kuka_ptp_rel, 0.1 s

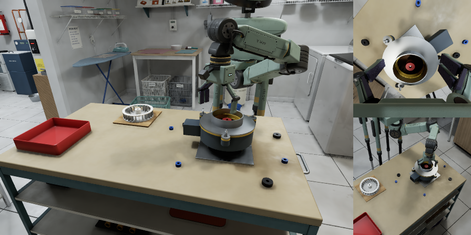R joints -38 113 73 86 68 107 -18, 732 -84 179, 1 0 -100, -60 -80 0, 120. Torso joints 619. Base. Camera 1411 -34 456, -87 -25 -42, -27 96 -3

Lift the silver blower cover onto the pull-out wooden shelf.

PTP_REL {A1 -2.16, A2 -0.67, A3 -1.08, A4 2.63, A5 -0.17, A6 0.04, A7 2.05}
